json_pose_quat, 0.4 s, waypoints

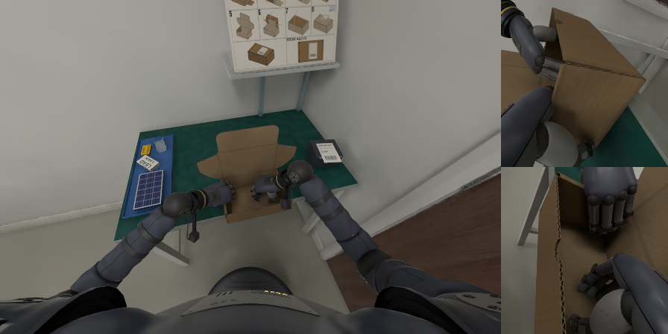R 429 -53 769, -2 -5 -100, 32 95 -6, 30, tips 14 24 125, 21 69 126, 4 70 126, -12 70 122, -28 72 109. L 441 103 776, 56 3 -83, -19 98 -9, 6, tips 13 -36 122, 20 -57 123, 4 -57 124, -12 -59 121, -27 -66 109. Base. Head 0 52. Camera 121 -1 1368, 62 0 -79, 0 -100 0
{"right": {"position": [0.429, -0.053, 0.769], "rotation": [0.005, -0.162, -0.986, 0.028], "gripper": 0.030, "thumb": [0.014, 0.024, 0.125], "index": [0.021, 0.069, 0.126], "middle": [0.004, 0.070, 0.126], "ring": [-0.012, 0.070, 0.122], "little": [-0.028, 0.072, 0.109]}, "left": {"position": [0.441, 0.103, 0.776], "rotation": [0.291, -0.106, 0.951, -0.017], "gripper": 0.006, "thumb": [0.013, -0.036, 0.122], "index": [0.020, -0.057, 0.123], "middle": [0.004, -0.057, 0.124], "ring": [-0.012, -0.059, 0.121], "little": [-0.027, -0.066, 0.109]}, "base": [0.000, 0.000, 0.000], "head": [0.000, 0.908]}

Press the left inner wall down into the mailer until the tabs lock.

{"right": {"position": [0.429, -0.054, 0.761], "rotation": [0.009, -0.156, -0.987, 0.036], "gripper": 0.032, "thumb": [0.015, 0.024, 0.125], "index": [0.022, 0.075, 0.126], "middle": [0.004, 0.070, 0.125]}, "left": {"position": [0.443, 0.104, 0.756], "rotation": [0.289, -0.102, 0.952, -0.015], "gripper": 0.000, "thumb": [0.015, -0.040, 0.122], "index": [0.020, -0.060, 0.124], "middle": [0.004, -0.055, 0.124]}, "base": [0.000, 0.000, 0.001], "head": [0.001, 0.905]}
